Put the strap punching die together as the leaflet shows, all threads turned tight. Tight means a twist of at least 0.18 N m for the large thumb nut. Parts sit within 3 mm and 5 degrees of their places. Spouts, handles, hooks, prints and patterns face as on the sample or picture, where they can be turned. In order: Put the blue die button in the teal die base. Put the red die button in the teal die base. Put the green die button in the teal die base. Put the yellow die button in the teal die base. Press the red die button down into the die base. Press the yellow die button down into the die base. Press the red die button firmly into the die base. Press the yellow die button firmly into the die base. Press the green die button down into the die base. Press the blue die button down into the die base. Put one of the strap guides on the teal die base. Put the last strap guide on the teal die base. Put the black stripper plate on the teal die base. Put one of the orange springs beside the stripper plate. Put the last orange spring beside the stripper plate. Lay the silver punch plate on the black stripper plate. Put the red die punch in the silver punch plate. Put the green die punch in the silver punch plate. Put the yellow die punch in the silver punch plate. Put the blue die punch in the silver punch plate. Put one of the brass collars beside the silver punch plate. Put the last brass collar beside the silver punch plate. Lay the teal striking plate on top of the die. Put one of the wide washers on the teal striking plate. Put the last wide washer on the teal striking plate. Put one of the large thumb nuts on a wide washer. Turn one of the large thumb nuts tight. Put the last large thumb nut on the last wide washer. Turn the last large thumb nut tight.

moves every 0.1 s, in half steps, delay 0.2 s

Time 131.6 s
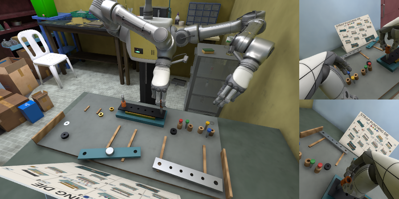C539 R515599370501600500474500404012t516536634i526566635m507563635r488547560e450520438 L575591369467594509542506591065t512490634i526409636m507409635r490457571e640536467

R498536504t500513496
R498524504t500513496
R498514504t500509498i499497499m500494497
Rt500509497
Rt500509497
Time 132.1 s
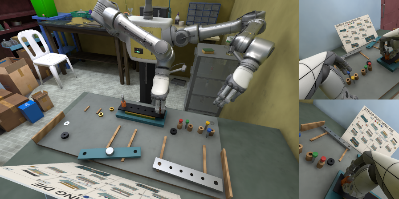C539 R515609370501600500474500404012t516536634i526566635m506563635r488547560e451525436 L575591369467594509542506591065t512490634i526409636m507409635r490457571e640535467

Rt500510497
Rt500510498
Rt500510498m500494498
Rt500510497
Rt500510497
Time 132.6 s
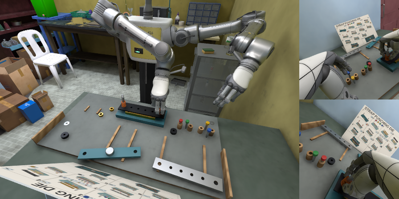C539 R515609370501600500474500404013t516536634i525566635m506563635r488547560e451525436 L575591369467594509542506591065t512490634i526409636m507409635r490457571e640536467

Rt500510497
Rt500510497
Rt500510497
Rt500509497
Rt500507498i500497499m500495498 L499498502t500499500i500501500m500502500
Rt500502500i500499500m500498500 L489502486499500497500t501495500i500505500m500505500
Rt500500501i500501500m500501500 L476510467498498495500
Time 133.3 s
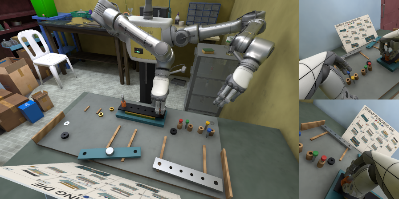C539 R515609370501600500474500404013t516536634i525566635m507563635r488547560e451525436 L575591369467594509542506591065t512490634i526409636m507409635r490457571e640536467

R499498502t500499500 L457522440498496490500i500505500m500505500
Ri500501500m500501500 L441526422497496488500t501496500i500504500m500504500
R496492503t500499499i500501500m500501500 L430528412496496485500t500500499i500501500m500501500
R496482503t500497500i500503500m500503500 L430528412494496484500t500492499i499504499m500504499
R498464504t499494500i500507500m500509500r500499503 L434526414493496486500t500499500i500501500m500501500
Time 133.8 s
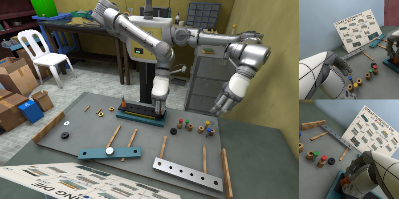C539 R515609370501600500474500404016t516534635i526568635m507565635r488547560e451525436 L568595356472596508540504592054t513485634i526415636m507415635r490457571e637560451

R498446504t499494500r501497506e500476509 L437528413493494486500t500497501i500502500m500502500
R498420504r501497507 L437530413494494484500t500501500i500499500m500499500
R497402505i500501500r500498507 L435530412494494484500
R485396508501500498500 L438530411493496486500t500501500
R469402514499500497500r500500503 L439530412493496486500
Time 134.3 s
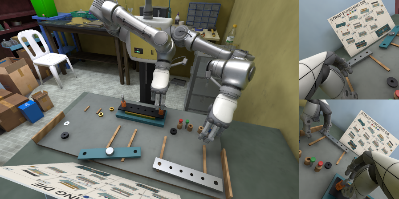C539 R515598370501600500474500404030t515528634i526574635m507573636r489544566e450519438 L551603332485599504537501593048t513481634i526417635m507418635r490457571e616575425

R445426527498498495500r500500502 L440528417495494487500
R422454539497496492500 L445528424495494487500
R405482542497494492500 L463530447
R399502546498494490500 L483530475495498496500
R401512547498494490500e388492532 L500520491
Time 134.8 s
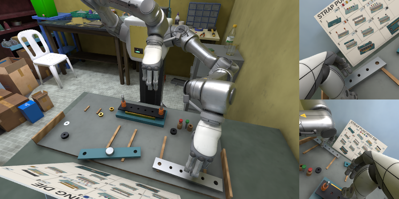C539 R505577375505600498475499403031t515527634i526575635m507574636r489543571e435505444 L535611308497600502533499594050t513482634i525416635m507417635r490457571e588577407

R403514547497496492500 L504508500
R400514548497496492500 L503500504498500499500
R397514547500496491500
R397514547500494491500
R399514546498494490500e398522563
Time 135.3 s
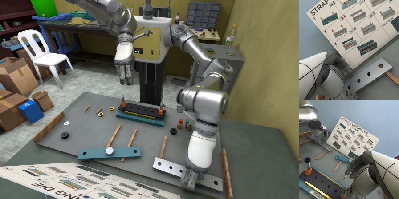C539 R479579386513599494480497402031t515527634i526575635m507574636r489543571e404502455 L534616304500600500533500595050t513482634i525416635m507417635r490457571e583579406

R401512547497496492500
R401512547497496492500
R399512546498494490500
R399514546498494490500e414538590
R399514546497496492500e425536595
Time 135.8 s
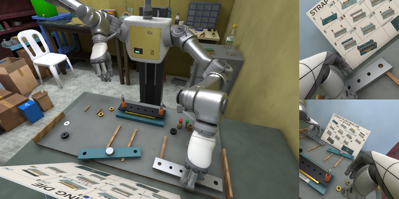C539 R452583397522597492484496401031t515527634i526575635m507574636r489543571e376507473 L534616304500600500533500595050t513482634i525416635m507417635r490457571e583579406

R404512546497496492500e432540599
R409512544498496490500e443544595
R419512537499496493500e456538585
R443518527500496496500
R472522513499498497500
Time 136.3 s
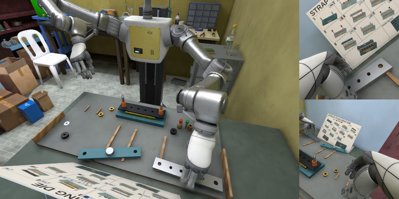C539 R426586408531595491488494401031t515527634i526575635m507574636r489543571e356518500 L533616304500600500533500595050t513482634i525416635m507417635r490457571e583579406

R491516505
hold
hold
hold
hold
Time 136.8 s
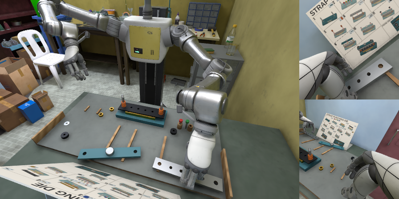C539 R418590412533594491490494401031t515527634i526575635m507574636r489543571e352522508 L533616304500600500533500595050t513482634i525416635m507417635r490457571e583579406

hold
R504500502
hold
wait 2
L499508502
L501518503
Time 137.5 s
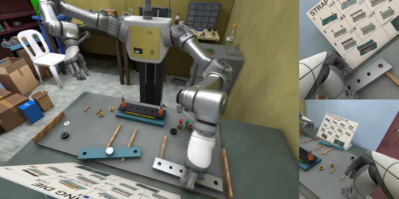C539 R418591412533594491490494401031t515527634i526575635m507574636r489543571e352522508 L533616304500600500533500595050t513482634i525416635m507417635r490457571e583579406

L500524504
R502498501 L500520504
L499512502
hold
L501498503
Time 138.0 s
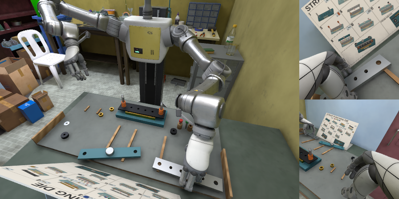C539 R418591412533594491490494401031t515527634i526575635m507574636r489543571e352522508 L533621304500600500533500595050t513482634i525416635m507417635r490457571e583582406

hold
Lt500498500i500501500m500501500
Lt501495500i500504500m500505500
Lt501495500
Lt501495500i500504500m500504500
Lt501496500i500504500m500504500
Lt501496500i500504500m500504500
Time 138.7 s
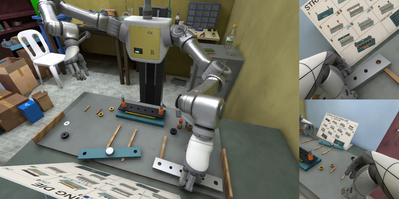C539 R418591412533594491490494401031t515527634i526575635m507574636r489543571e352522508 L533621304500600500533500595045t514479634i525418635m507419635r490457571e583582406

Lt500501500i500504500m500504500
Li500504500m500499500
Lt501490498m500504499
Lt502477495i499507498m499509497r500500497
Lt503469491i499511497m499514495
L499496502t503471492i499512497r500500497
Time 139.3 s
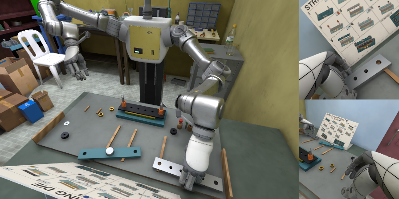C539 R418591412533594491490494401031t515527634i526575635m507574636r489543571e352522508 L533621304500600500533500595037t514477634i526424635m507424635r490457571e583582406

L497492505t503471491i499513497m500514495r500500497
L490484522t503472491r500500497
L478474543498498499500t502472491r500500497e521498507
L463460569t502472491i498514496r500500497e531494510
L453446586500498500500t502472491r500499497
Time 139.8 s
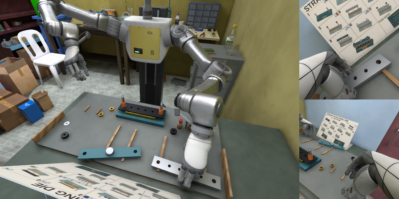C539 R418591411533594491490494401031t515527634i526575635m507574636r489543571e352522508 L532620307500600500532500595034t515474634i526424635m508424635r490457566e584582407

L450444594t502472491
L450448594502498501500t502472491r499499498
L451450592t502472491r499499498
L448452593502498501500t502472491
L448450593t502472491r500498499
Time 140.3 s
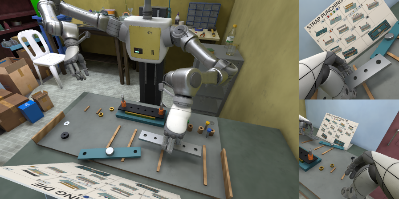C539 R418591412533594491490494401031t515527634i526575635m507574636r489543571e352522508 L519609329500600499530501595034t515474634i526424635m508424635r489456562e593581410

L450450594502498501500t502472491
L450450594t502472491
L448450593503498499500t502472491
L448450593t502472491
L449452591503498499500t502472491
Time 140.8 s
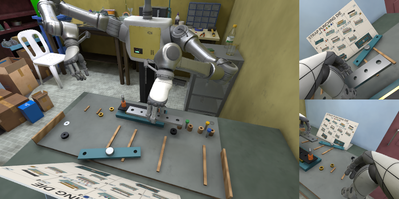C539 R418591412533594491490494401031t515527634i526575635m507574636r489543571e352522508 L505598353500600499528501596034t515474634i526424635m508424635r489454560e592580409

L455462583t502472491e466474482
L463476569t502472491e478460485
L477500544t502472491e488478492
L490518522t502472491e496500498
L497516505t502472491
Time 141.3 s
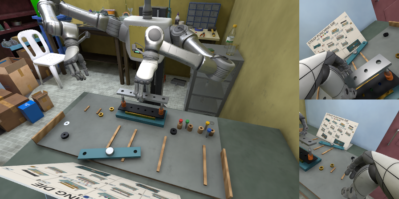C539 R418591412533594491490494401031t515527634i526575635m507574636r489543571e352522508 L493591374500600500527500596034t515474634i526424635m508424635r489454560e584574405

L501502503t502472491
Lt502472491
Lt502472491
Lt502472492
Lt502472492
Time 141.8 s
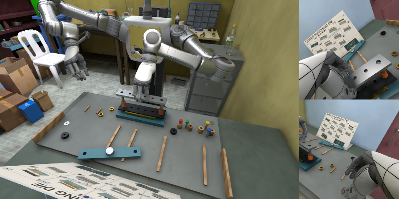C539 R418591412533594491490494401031t515527634i526575635m507574636r489543571e352522508 L493594375500600500527500596034t515474634i526424635m508424635r489454560e584574405

L502494501500498500500t502472491
L503494504t502472491
L505496504497498501500t502472491
L505498504t502472491
L503502504t502472491
L501506503t502472491
